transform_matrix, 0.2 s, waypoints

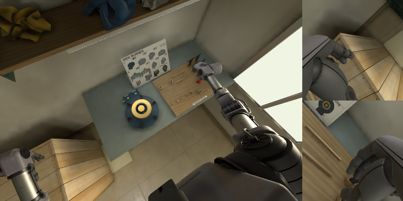R 480 -654 155, 0 -26 -96, 100 0 0, 26, tips 15 26 124, 22 67 125, 5 67 125, -11 40 66, -27 38 60. L 410 524 292, -54 21 -82, -84 -13 52, 96, tips 15 12 123, 26 -105 124, 5 -106 125, -16 -106 122, -40 -102 103. Base. Camera 208 -29 943, 31 -19 -93, -53 -85 0
right matrix: -0.002 1.000 -0.001 0.480 0.965 0.001 -0.264 -0.654 -0.264 -0.002 -0.965 0.155; gripper: 0.026; thumb: 0.015 0.026 0.124; index: 0.022 0.067 0.125; middle: 0.005 0.067 0.125; ring: -0.011 0.040 0.066; little: -0.027 0.038 0.060
left matrix: -0.001 -0.843 -0.539 0.410 -0.968 -0.135 0.213 0.524 -0.252 0.521 -0.815 0.292; gripper: 0.096; thumb: 0.015 0.012 0.123; index: 0.026 -0.105 0.124; middle: 0.005 -0.106 0.125; ring: -0.016 -0.106 0.122; little: -0.040 -0.102 0.103
base: 0.000 0.000 0.000

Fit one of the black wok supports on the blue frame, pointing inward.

right matrix: -0.002 1.000 -0.001 0.480 0.965 0.001 -0.263 -0.654 -0.263 -0.002 -0.965 0.154; ring: -0.011 0.039 0.066; little: -0.027 0.038 0.059
left matrix: -0.001 -0.843 -0.538 0.411 -0.968 -0.134 0.212 0.524 -0.251 0.521 -0.816 0.292
base: 0.011 -0.050 -0.002
